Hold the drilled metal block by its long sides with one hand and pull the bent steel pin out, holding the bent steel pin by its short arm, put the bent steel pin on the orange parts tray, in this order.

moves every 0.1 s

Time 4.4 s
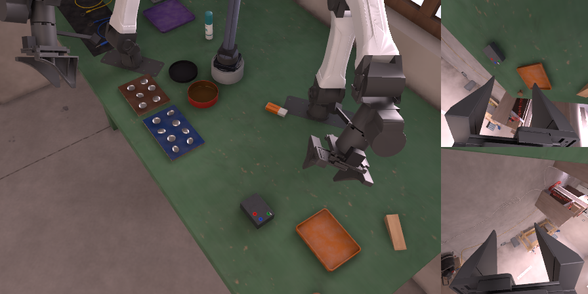C555 R403689428503575434574454451075 L556689365461587469592534480075

L500500500500500500460
R506500496500498501500 L499501499501499500460
R514500490500495501500 L498501498503499501460
R527501480499491503500 L495503496506497502464
R538502469499487505500 L493503494509495503500
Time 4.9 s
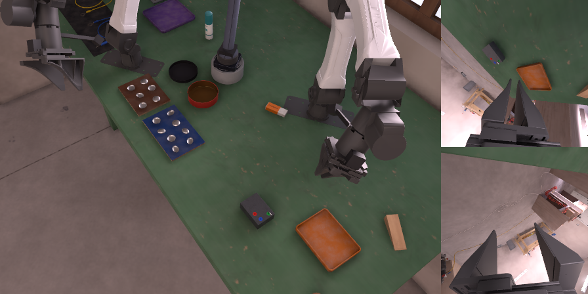C555 R409689425508576435578455457075 L556689363461587471592535481013

R549502459498484507500 L490505493512494505500
R556503452497483508500 L487505493514492506500
R561503447496482509500 L485505493516491507500
R563503445495483510500 L484505494517491508500
R564502443493484510500 L484505494517490508500
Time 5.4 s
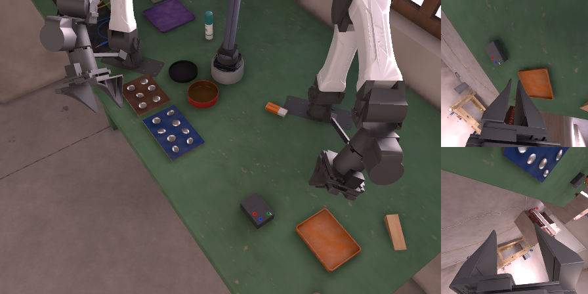C555 R435691410522576439591461484075 L552691359458589481591542494013

R565502442492484511500 L484505494518490508500
R567502443491484510500 L483504494518490508500
R571502443490484510500 L483504493518490508500
R573502445489484510500 L483504494518490508500
R574503447489484510500 L483504494518490508500
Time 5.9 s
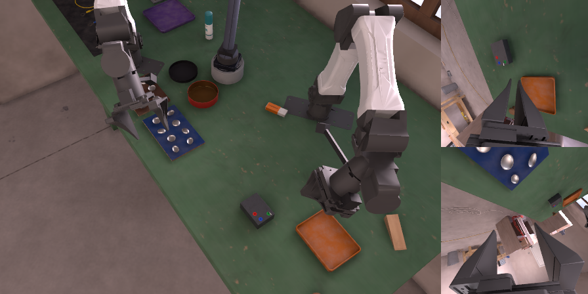C555 R460693394529575441595470509075 L548694355453588492587548510013

R574504449489484510500 L483503494518490507500
R574505450488484510500 L483503494519490507500
R574507451488483510500 L483503493519490507500
R575508453488482510500 L483503494519490508500
R573510455488482510500 L483503494518490508500
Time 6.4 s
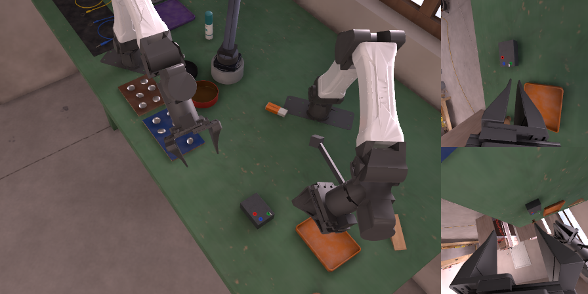C555 R493696375536571440592483536075 L543697351446584505581550530013

R570510458488482509500 L483502494518490508500
R562511463488484509500 L484501495516491507500
R553510470490486508500 L486500495514492506500
R542508477491488507500 L488499497512494505500
R531507483493491506500 L490499497510495504500
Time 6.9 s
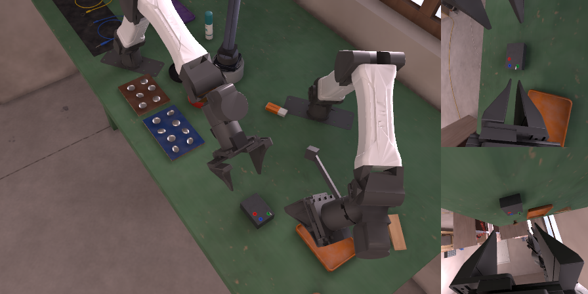C555 R517699363543566439584495554075 L538698348440579513575549544013

R519506489
R509506494498496504500
L497498501504498502500
R498504500 L497498501
hold
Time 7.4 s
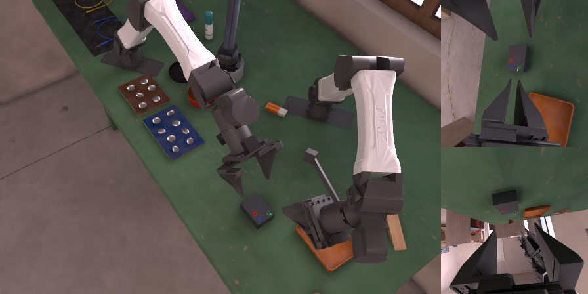C555 R521700361544565438582499557075 L537698348439578515573548548013

R496508500501500502500 L496500503
R493516497502501502500 L493504505504498502500
R494526494503501502500 L490510507505498503500
R498534490504502502500 L487514505505498503500
R503535487 L487517502
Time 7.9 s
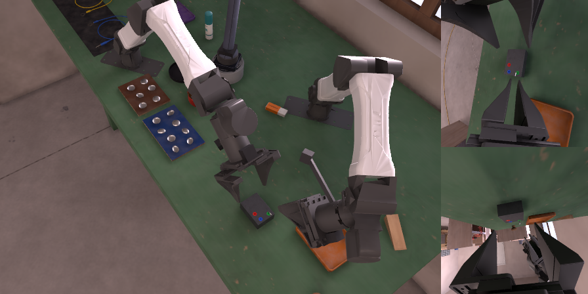C555 R520707360542569440583499556075 L535701350438576519572547551013

R508530485 L487518500502499503500
R508524487500501500500 L489516499
R508518488 L491513498501499502500
R506511491
R504506493 L496505497
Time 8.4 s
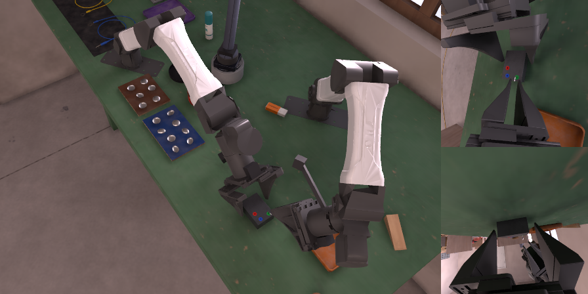C555 R522716356541570441583499556075 L532706351437575520572547551013

hold
hold
R501500497500501499460
R501500497500501499460
R501500498500501499460
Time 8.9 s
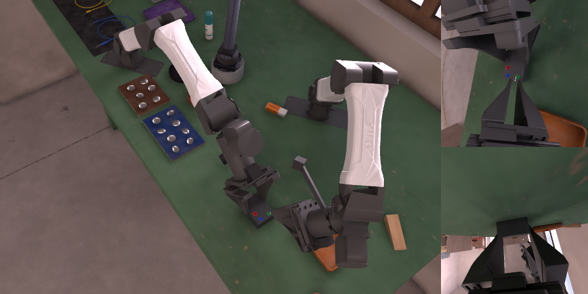C555 R522716355541569441583499556050 L532706350437575520572547551013

R500501499500501500460
R500501499500501500490
R500501499500501500490
R500501499500501500490
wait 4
L497504501503499500500
L496506502505500499500
L496508503505500498500
L497507503505500497500
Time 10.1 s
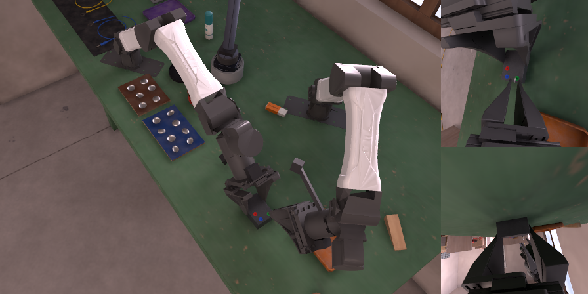C555 R522716355541569441583499556050 L531708351437575521572546552013

hold
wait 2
L501502501
hold
L500503499497500497500
L500503497492500495500
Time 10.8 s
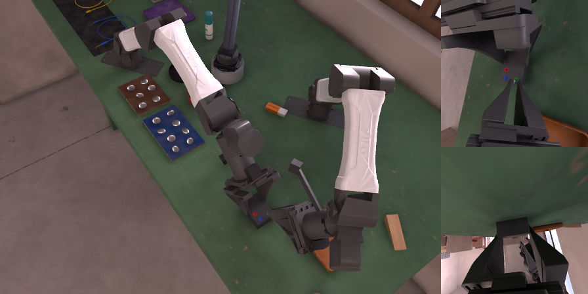C555 R522716355541569441583499556050 L531709351438575523573544553013

L499503495489500494500
L500502493488500494500
hold
L501504493
L501503495496500498500
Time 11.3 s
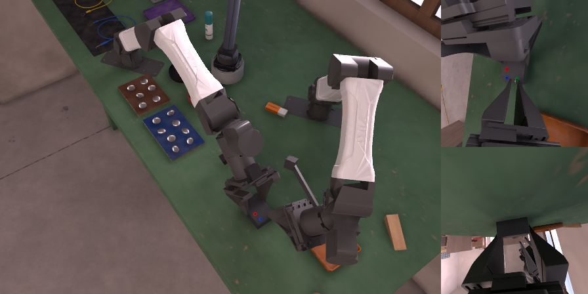C555 R522716355541569441583499556050 L531709351442580516575545548013

hold
hold
L500500498499500499487
hold
hold
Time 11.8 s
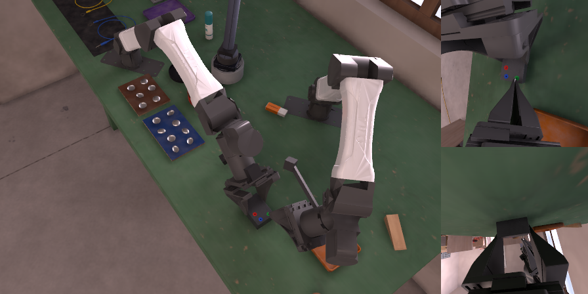C555 R522716355541569441583499556050 L531710350443580515576545547001

L500499499
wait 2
R500503500
R497508503502500501500 L499496500500499501500
R495513506504500503500 L497492500500499502500
R494516507 L496486501501499503500
R494517508505500504500 L495480501501499504500
L495475500
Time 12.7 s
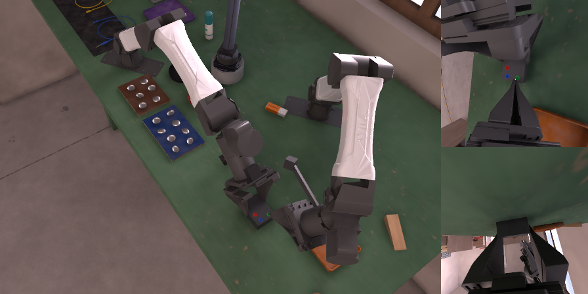C555 R522716355541569440583499556050 L531708350443581515576545547001

R494515508 L495472501
R496509506503500502500 L495472502
R498504503502500501500 L495474502
R498503502501500500500 L496481503
R499503502
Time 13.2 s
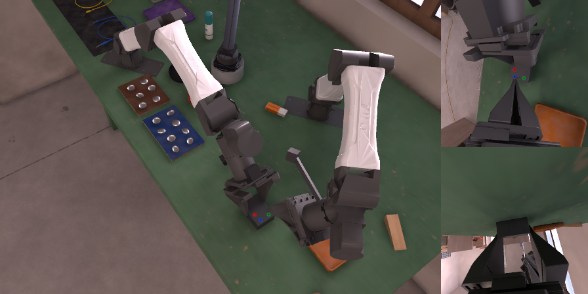C555 R522716355541569440583499555050 L530700350441579514575547547001

L498492503
hold
R499504502502500501525 L499495500500499501500
R499502502501500501500 L505496499495500497500
R500501501501500500500 L512497497489501492500
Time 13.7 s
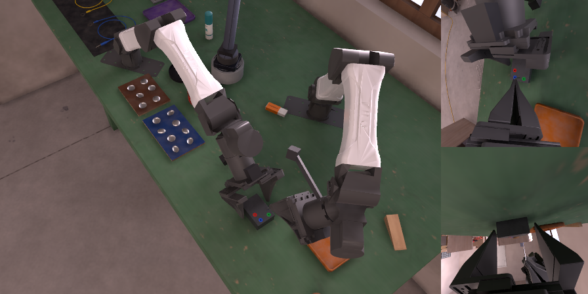C555 R522716355541569440583499556075 L530699350441579515574547547001

L522500494480503485500
R499500501 L531504490473505477500
R499495502 L538506486467507472500
R498487503 L543507481464507469500
R496478505 L545508478462508467500
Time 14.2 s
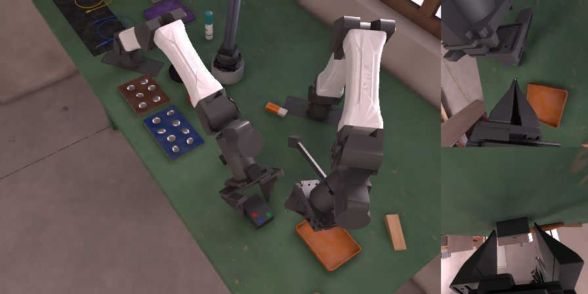C555 R522715355541569440583499555075 L540699350462592491587539530001

R491468505 L546508475461507466500
R479464503501499498500 L547507472460507465500
R464466500503499497500 L546506470460507466500
R450474498504498495500 L544504469462506467500
R446483497505496494500 L539502469466506470500
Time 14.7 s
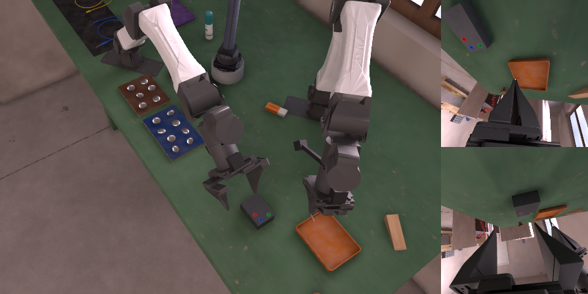C555 R511702353542568440584495554075 L554703347494590457599512511001

R458487502 L532499470471504475500
R477486507503494496500 L524497473476503481500
R498486511 L517495477482502487500
R512487513501495499500
R512492511
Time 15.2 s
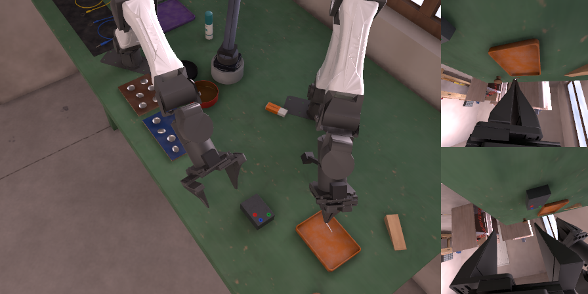C555 R504698355547567443582491557075 L561704342508579439600494507001

hold
R503497505
L501497497
L501499498
L501507498
L501517498
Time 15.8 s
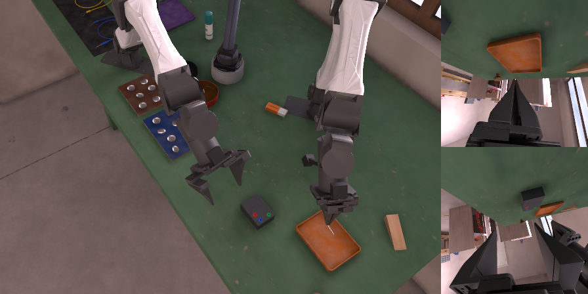C555 R505698356547568444581491557075 L561704341509577437600494506001

L501525497
L501527495
L500522493
L499514491
L499507491
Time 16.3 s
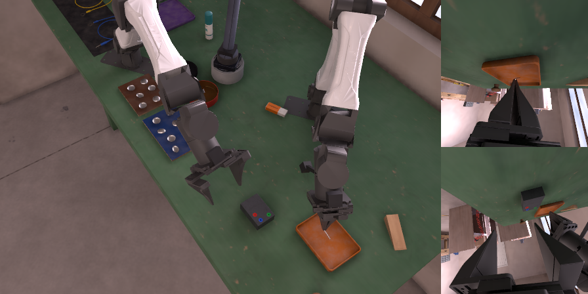C555 R505698356547568444581491557075 L561714342509579439600493506001

hold
hold
hold
L501499497498501499524
hold
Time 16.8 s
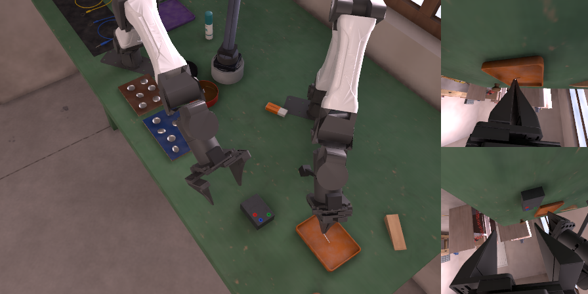C555 R505698356547568444581491557075 L561714340509577437600494506005

hold
hold
hold
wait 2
L500493499
L500486500
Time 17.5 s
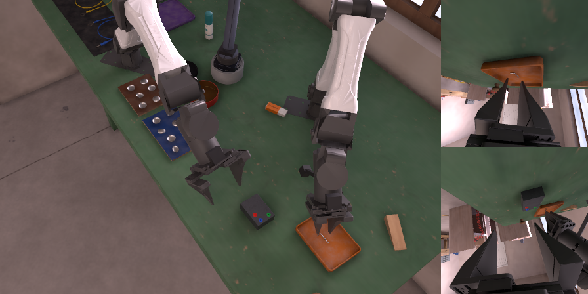C555 R505698356547568444581491557075 L561714340509577436600493506025

L500474503
L500464507500500499500
L500457513
L501456519
L502463522
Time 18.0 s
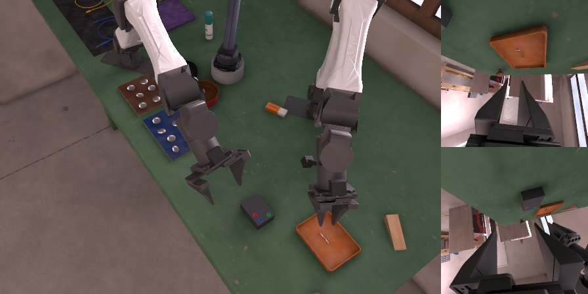C555 R505698356547568444581491557075 L560700339508573432600495505025

L503473523
L504486521
L504495516
hold
hold
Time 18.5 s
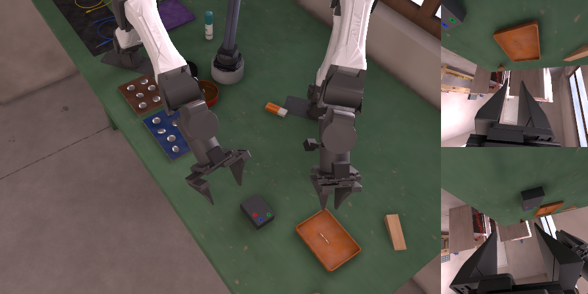C555 R505698356547568444581491557075 L560692344508575435600493505025

hold
L501499502
hold
hold
hold
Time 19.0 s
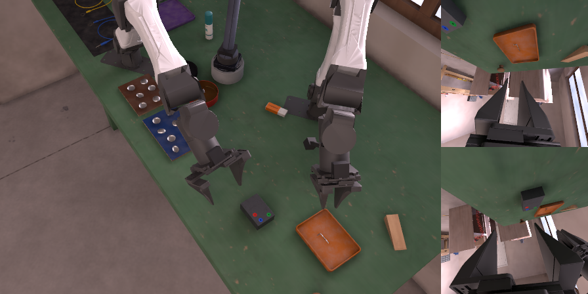C555 R505698356547568444581491557075 L560693345509576436600493505025

hold
hold
hold
hold
hold
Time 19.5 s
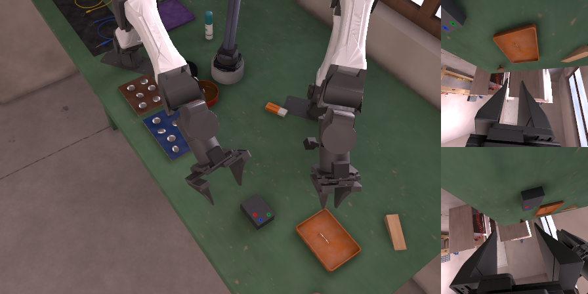C555 R505698356547568444581491557075 L560693345509576436600493505025

done
